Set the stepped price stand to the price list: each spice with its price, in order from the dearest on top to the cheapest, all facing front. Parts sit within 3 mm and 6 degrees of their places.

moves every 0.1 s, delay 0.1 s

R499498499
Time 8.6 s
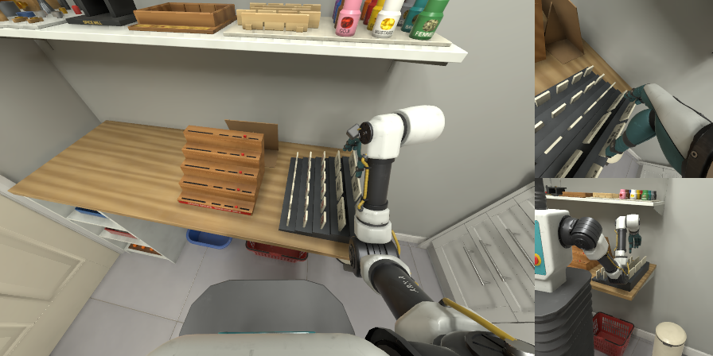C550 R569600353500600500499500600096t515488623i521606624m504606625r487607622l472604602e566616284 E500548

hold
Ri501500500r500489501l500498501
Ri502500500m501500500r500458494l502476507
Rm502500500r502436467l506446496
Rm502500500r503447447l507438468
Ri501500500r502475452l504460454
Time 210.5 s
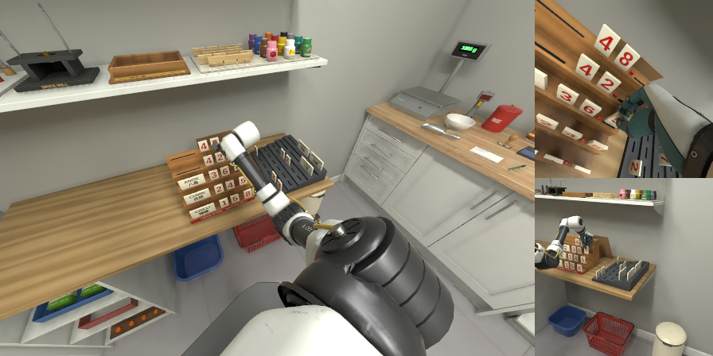C546 R468627401498600505455494589002t515538624i524555626m506555625r490542556l478541551e519617317 E455546

R499503497
R500504498
R500504499
R500505499
R500505498
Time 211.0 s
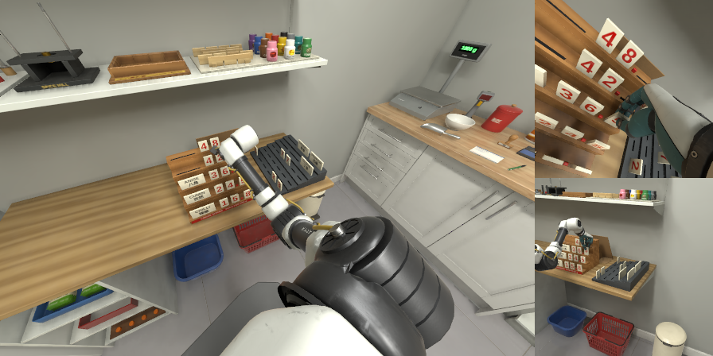C546 R468630401499600507456493590002t515538624i524555626m506555625r490542556l478541551e519618315 E455546

R500504498
R500503498
R500503499
hold
hold
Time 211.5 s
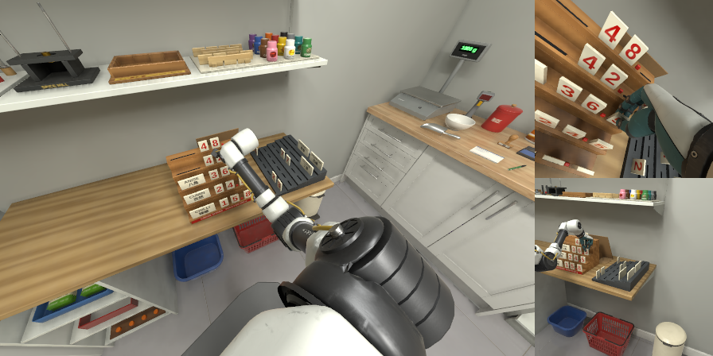C546 R468632401499600507456493590002t515538624i524554626m506555625r490542556l478541551e519619314 E455546

R500498498t502511497m500495498r499501500
Rt501505499i499497499m500498499
Rt500499500i500501500m500501500r500499500
Rt500498500i500503500m500502500r501499500
Rt500496500i500504500m500504500
Rt500496500i500504500m500504500
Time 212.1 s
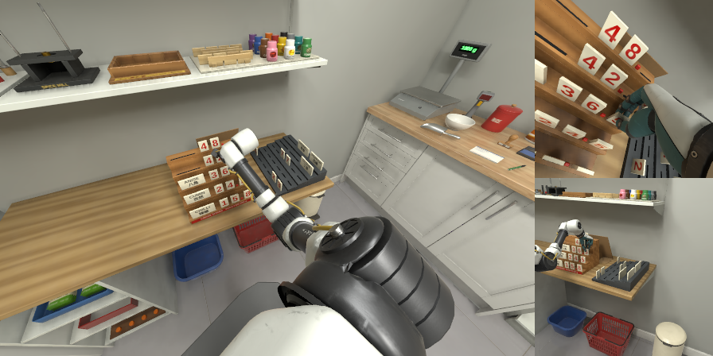C546 R468632401499600507456493590005t515537624i524556626m507556625r490542556l478541551e519619314 E455546

Rt500498500i500504500r500500501l500500501
Rt500499500r499500503l501498503
Rr499499504l500498505
R500498498r499500503
Rm500502500r500500502l500500502
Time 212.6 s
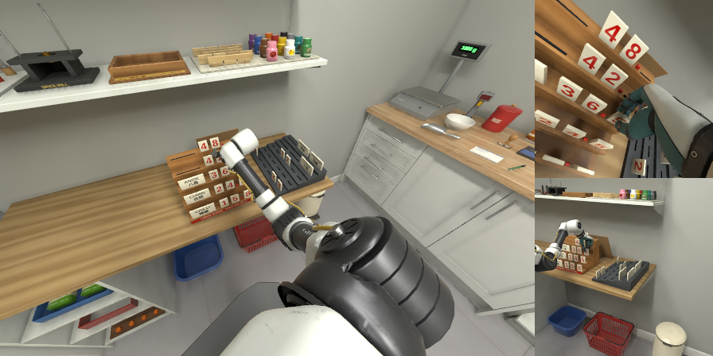C546 R468632400499600507456493590012t515534624i524561626m507560625r490541559l479540553e519619314 E455546

R500495498r500500502
R500491498m500501500
R501484498r500499501
R501477498500501500500t500499500i500501500r500500502l500500502
R506475498500505500500t500497500i500502500m500502500r500499503
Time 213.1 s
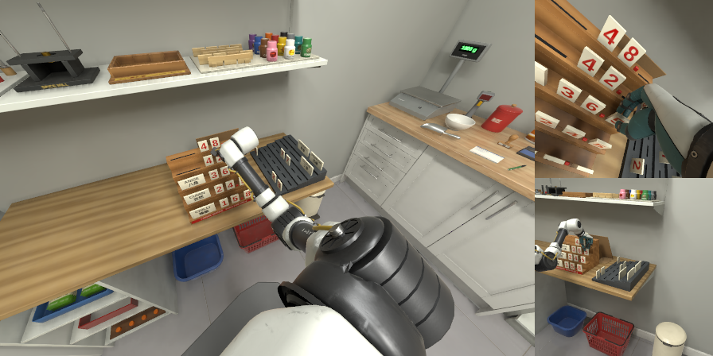C546 R469629400499600507457493590013t515533624i524561626m507561625r490541562l478540555e519618316 E455546

R513479498501511501500
R524490498501518502500r500500502l501500502
R533499497501524503500r500500502
R538507497501529503500
R538511496501531503500l500500501
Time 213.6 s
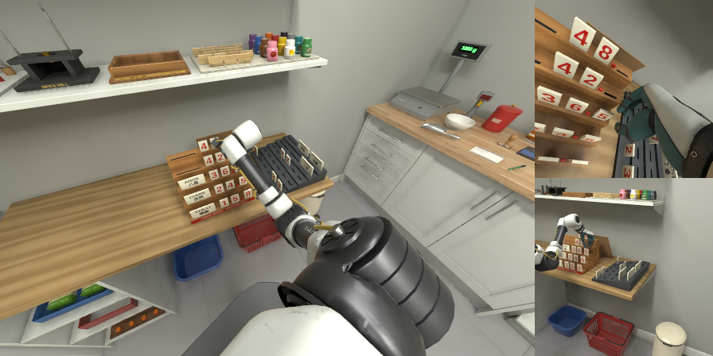C546 R477623400499600509478491597018t514531624i524563626m507563625r490540565l479540558e523618316 E455546

R536514495501532503500
R535515494501533503500
R533515494501533503500
R532515494501533503500
R531516494501533503500
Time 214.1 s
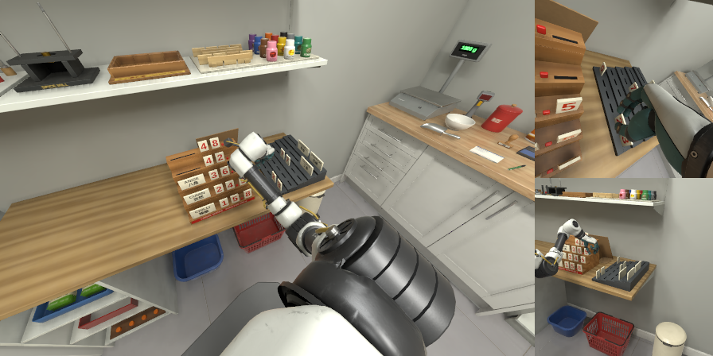C546 R495630398498599511533490594018t515531624i524563626m507563625r490540566l478539559e530622311 E455546

R530517494501533504500
R528518494501532504500
R527518495501530504500
R524517496501527503500
R519515496500522502500
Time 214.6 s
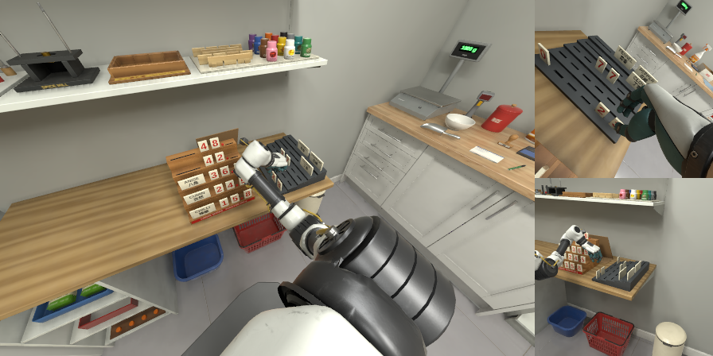C546 R510640396498599514578493563018t515531624i524563626m507563625r490540566l478539559e533623310 E455546

R512512497500515501500
R507509498500508501500
R503506498500504500500
hold
R500499499500500500500
